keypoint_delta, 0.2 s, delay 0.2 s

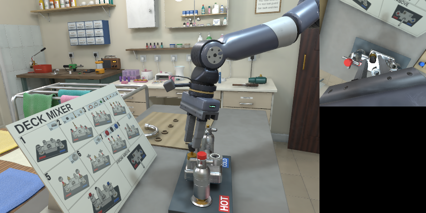R 75 268 580, -19 98 -8, -39 0 92, 32. Base. Camera 416, -1 28 96, 100 4 0

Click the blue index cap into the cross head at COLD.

R501470567526502499502501496 B500500500
